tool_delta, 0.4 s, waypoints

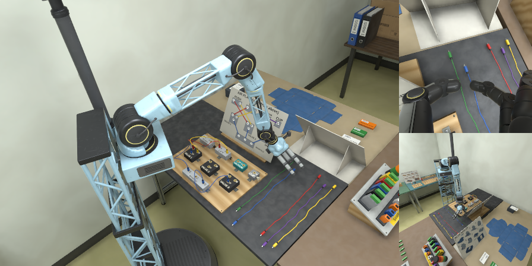R 364 1269 1176, 49 87 6, 29 -10 -95, 17, tips 0 -22 158, 30 123 159, 0 19 160, -30 123 159. Camera 1393, -7 66 75, 99 11 0

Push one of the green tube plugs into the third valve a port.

R523492574517533472501t500500500i500502498m500500499r500502498
